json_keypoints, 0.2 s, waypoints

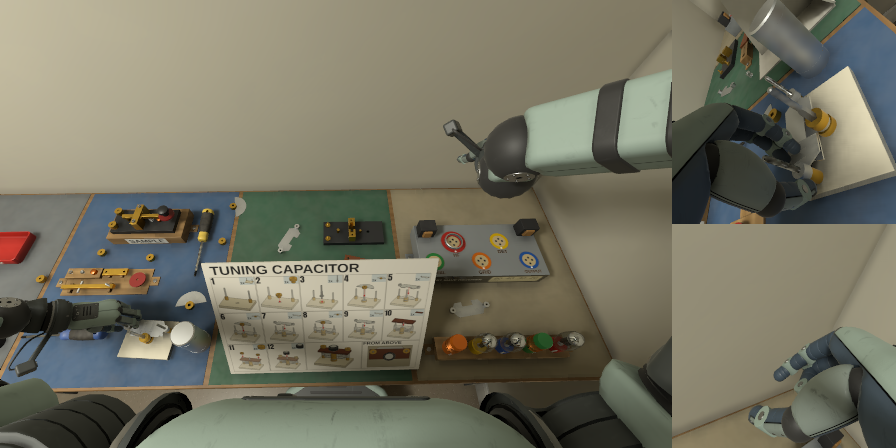R 543 -259 332, 53 19 -82, 56 -81 18, 18, tips 13 19 105, 13 60 106, 5 37 62, -8 34 55. L 285 481 44, 3 -7 -100, -34 94 -7, 23, tips 13 -21 104, 20 -57 105, 6 -57 105, -9 -34 55. Base. Head 0 58. Camera 123 2 748, 53 0 -85, 0 -100 0
{"right": {"points": [478.7, -281.4, 430.5, 532.3, -243.3, 328.4, 553.4, -273.7, 335.0], "thumb": [13.1, 18.5, 104.7], "index": [12.8, 60.4, 105.8], "middle": [4.8, 37.1, 61.6], "ring": [-8.2, 33.7, 55.1]}, "left": {"points": [281.9, 489.7, 163.7, 277.7, 501.6, 42.5, 292.4, 461.4, 45.6], "thumb": [12.8, -21.4, 104.4], "index": [20.1, -56.9, 105.1], "middle": [5.6, -57.0, 105.2], "ring": [-8.5, -33.9, 55.0]}, "base": [0.0, 0.0, 0.000], "head": [0.001, 1.013]}

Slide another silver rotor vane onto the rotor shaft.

{"right": {"points": [478.5, -281.5, 430.6, 532.0, -243.4, 328.4, 553.3, -273.9, 335.1], "thumb": [13.7, 18.4, 104.7], "index": [12.7, 60.4, 105.8], "middle": [4.7, 37.1, 61.8], "ring": [-8.2, 33.7, 55.2]}, "left": {"points": [282.0, 489.4, 184.5, 277.9, 501.1, 63.2, 292.5, 461.1, 66.4], "thumb": [13.0, -21.2, 104.4], "index": [19.8, -56.4, 105.2], "middle": [5.6, -57.5, 105.2], "ring": [-8.5, -34.0, 55.3]}, "base": [0.0, 0.1, 0.000], "head": [-0.002, 1.011]}
